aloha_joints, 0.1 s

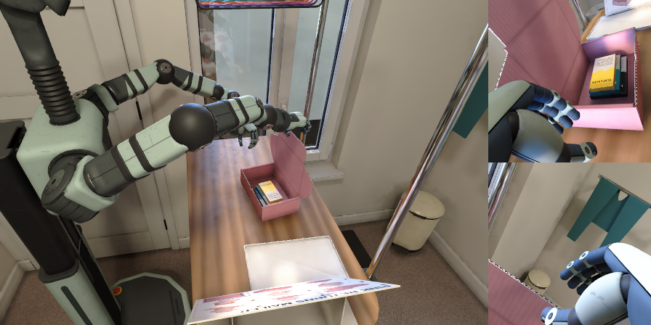R joints 125 17 48 79 23 8 -15, 699 -47 1177, 33 36 -87, 94 -2 35, 35, tips 13 16 104, 18 64 105, 3 63 105, -10 64 103. L joints 106 28 30 60 -12 -48 -53, 614 176 999, -22 -26 -94, -64 77 -6, 29, tips 13 -18 105, 17 -60 105, 4 -60 105, -10 -60 102. Torso joints 807. Base. Camera 246 -748 1661, 29 74 -60, 93 -36 1
[1.848, 0.485, 0.526, 1.039, -0.206, -0.829, -0.933, 0.36, 0.013, -0.018, 0.105, 0.017, -0.060, 0.105, 0.004, -0.060, 0.105, -0.010, -0.060, 0.102, 2.178, 0.291, 0.838, 1.379, 0.404, 0.138, -0.258, 0.44, 0.013, 0.016, 0.104, 0.018, 0.064, 0.105, 0.003, 0.063, 0.105, -0.010, 0.064, 0.103, 0.807, 0.000, 0.000, 0.000]

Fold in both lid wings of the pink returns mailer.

[1.825, 0.521, 0.589, 0.987, -0.150, -0.887, -0.789, 0.34, 0.013, -0.020, 0.105, 0.017, -0.059, 0.105, 0.004, -0.059, 0.105, -0.010, -0.060, 0.102, 2.171, 0.287, 0.836, 1.363, 0.400, 0.130, -0.262, 0.44, 0.013, 0.015, 0.105, 0.018, 0.063, 0.106, 0.003, 0.064, 0.105, -0.010, 0.064, 0.102, 0.807, 0.000, 0.000, 0.000]
